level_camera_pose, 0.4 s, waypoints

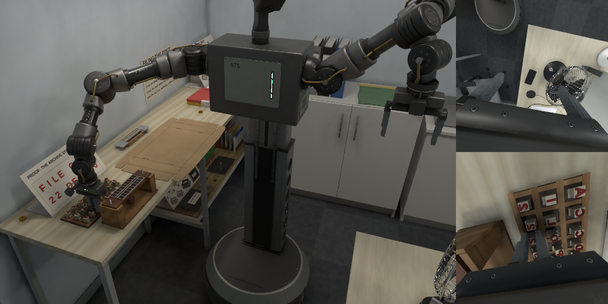R -543 944 1132, 0 100 0, -93 1 37, 15. L 464 475 845, 0 100 0, 91 0 -41, 110. Base. Camera 976, -1 52 85, 100 2 0
R364736533500600500407501537015 L616619461500600500591500459110 B500500500

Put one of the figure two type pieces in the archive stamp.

R370709536500600500407501537008
